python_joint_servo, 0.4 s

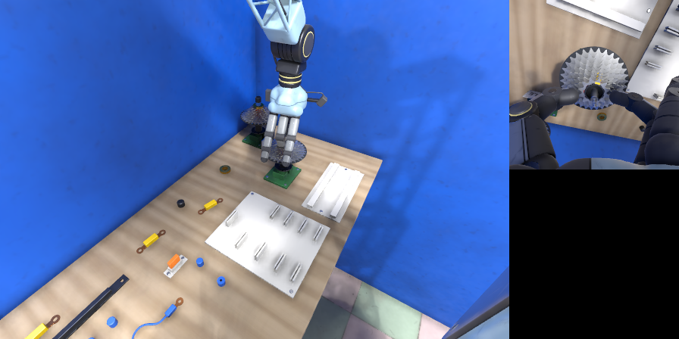R joints -19 77 -43 97 -103 -43 -16, 696 -139 144, -1 0 -100, -63 77 1, 47, tips 0 -36 157, 30 122 159, 0 34 160, -30 123 158. Torso joints 856. Camera 184 282 597, 64 -39 -66, -53 -85 -1
arm.servo_j([-0.339, 1.337, -0.747, 1.698, -1.793, -0.748, -0.271])
arm.gripper.move(0.047)
arm.move_thumb(0.000, -0.036, 0.157)
arm.move_index(0.030, 0.122, 0.159)
arm.move_middle(0.000, 0.034, 0.160)
arm.move_ring(-0.030, 0.123, 0.158)
torso.move(0.856)

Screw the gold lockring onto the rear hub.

arm.servo_j([-0.346, 1.319, -0.759, 1.710, -1.806, -0.757, -0.265])
arm.move_thumb(0.000, -0.036, 0.158)
arm.move_index(0.030, 0.125, 0.157)
arm.move_ring(-0.030, 0.125, 0.157)
